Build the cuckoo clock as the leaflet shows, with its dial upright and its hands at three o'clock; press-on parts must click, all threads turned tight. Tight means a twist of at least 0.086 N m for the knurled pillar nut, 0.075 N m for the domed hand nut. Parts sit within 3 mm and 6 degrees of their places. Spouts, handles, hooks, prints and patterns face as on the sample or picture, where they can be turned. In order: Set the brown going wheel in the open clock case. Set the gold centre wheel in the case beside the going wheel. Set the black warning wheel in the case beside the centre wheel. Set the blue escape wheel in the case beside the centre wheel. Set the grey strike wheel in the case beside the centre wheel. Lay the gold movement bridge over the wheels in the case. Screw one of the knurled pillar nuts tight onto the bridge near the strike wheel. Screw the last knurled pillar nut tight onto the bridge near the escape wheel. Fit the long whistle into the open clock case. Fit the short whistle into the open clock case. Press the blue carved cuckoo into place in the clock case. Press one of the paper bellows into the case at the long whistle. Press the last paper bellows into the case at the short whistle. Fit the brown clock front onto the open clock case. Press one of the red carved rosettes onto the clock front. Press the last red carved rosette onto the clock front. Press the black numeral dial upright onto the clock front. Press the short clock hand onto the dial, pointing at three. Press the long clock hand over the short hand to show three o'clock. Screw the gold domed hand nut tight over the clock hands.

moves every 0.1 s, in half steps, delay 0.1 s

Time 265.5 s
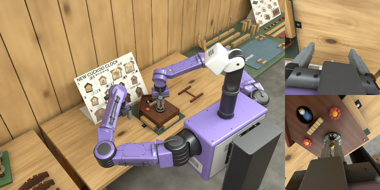C540 R515776547500600501599500514013e596701556 L461771511500600501425500434094e453732428

R500500500500638500500
R500500500500656500500
R500500500500662500500
R500500500500664500500e500498500
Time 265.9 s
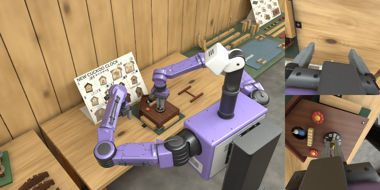C540 R515776547501600500587500451013e596702556 L461771511500600501425500434094e453732428

R500500500500664500500
R500500500500664500500
R500500500500664500500
R500500500500666500500
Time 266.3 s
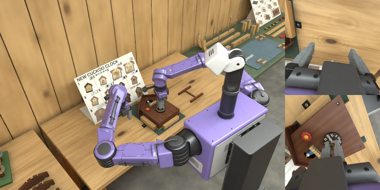C540 R515776547500600500520500402012e596702556 L461771510500600501425500434094e453731428

R499500501500666500500
R499500501500666500500
R499500501500664500500
R499500501500664500500
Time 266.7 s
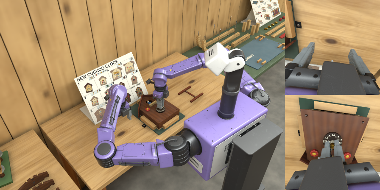C540 R515776546500600499439499421012e596703557 L461771510500600501425500434094e453731428

R499500501500664500500
R499500501500666500500
R499500501500666500500
R500500503500658500500
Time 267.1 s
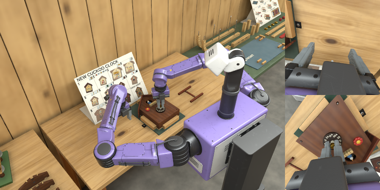C540 R515776546500600499400500494012e597703557 L461771510500600501425500434094e453731428

R500500503500618500500
R500500503500572500500
hold
hold
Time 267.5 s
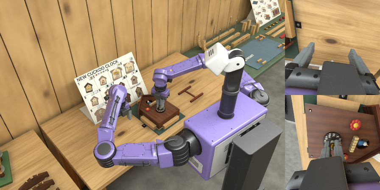C540 R515776547499600500414500551013e597704558 L461771510500600501425500434094e453731428

hold
hold
R500500500500502500510
R500500500500500500507
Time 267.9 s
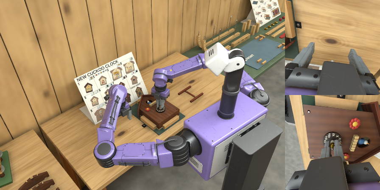C540 R515776547499600500416500553013e597704558 L461771510500600501425500434094e453731428

hold
hold
R500496500
R500480500
R506462503500500500540
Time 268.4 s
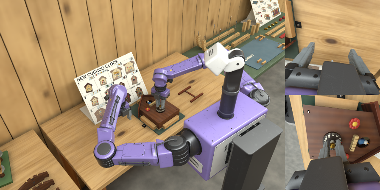C540 R515776547499600500416500553020e597704558 L461771511500600501425500434094e453731428

R522454515500502500540
R544458530500502500540
R573472552500500500538
R599486571500500500500
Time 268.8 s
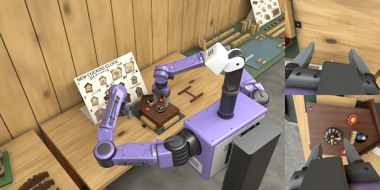C540 R517770548499600500416500554063e600701558 L461771510500600501425500434094e453731428

R617496585
R626504591
R628508591
R630510592
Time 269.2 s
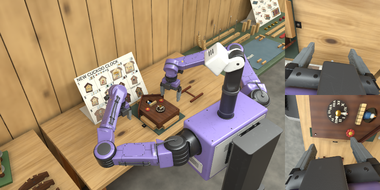C540 R533769560499600500416499554093e616700562 L461771511500600501425500434094e453731428

R630510592
R630510592500502497500
R624510589
R617508582
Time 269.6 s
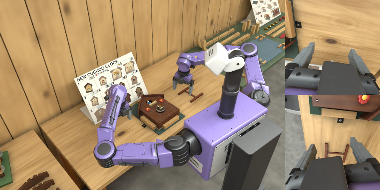C540 R552770573499600500416499554093e635702563 L461771511500600501425500434094e453731428

R598508570
R575506554
R547504533
hold
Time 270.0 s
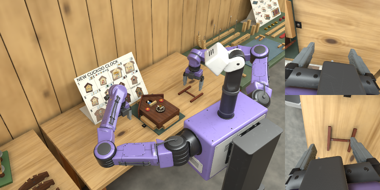C540 R568771585499600499416500555093e648704562 L461771511500600501425500434094e453731428

hold
hold
R501500501
hold
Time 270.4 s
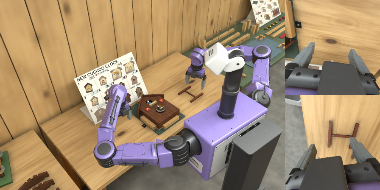C540 R571771587500600500416500555093e650704561 L461771511500600501425500434094e453731428

hold
hold
hold
hold
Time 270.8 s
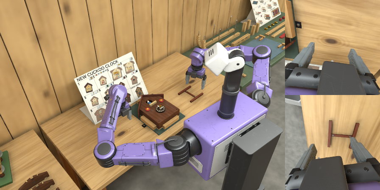C540 R571771587500600500416500555093e650704561 L461771511500600500425500434094e453731428

hold
hold
hold
hold
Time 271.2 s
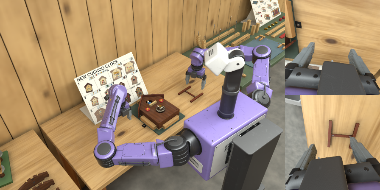C540 R571771587500600500416500555093e650704561 L461771511500600501425500434094e453731428

done
